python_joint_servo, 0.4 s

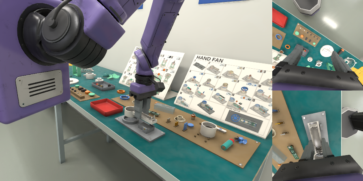R joints 156 33 1 135 106 39 147, 357 -283 59, 0 0 -100, -92 38 0, 28. L joints 151 40 39 89 -13 -109 63, 510 280 329, 0 0 -100, 0 100 0, 94. Torso joints 697. Base. Camera -196 -498 342, 87 38 -31, 42 -90 6
right.servo_j([2.716, 0.573, 0.012, 2.359, 1.858, 0.689, 2.564])
right.gripper.move(0.028)
left.servo_j([2.632, 0.698, 0.685, 1.550, -0.228, -1.898, 1.100])
left.gripper.move(0.094)
torso.move(0.697)
base.move(0.000, 0.000, 0.000)

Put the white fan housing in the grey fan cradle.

right.servo_j([2.671, 0.562, 0.009, 2.354, 1.832, 0.644, 2.608])
right.gripper.move(0.017)
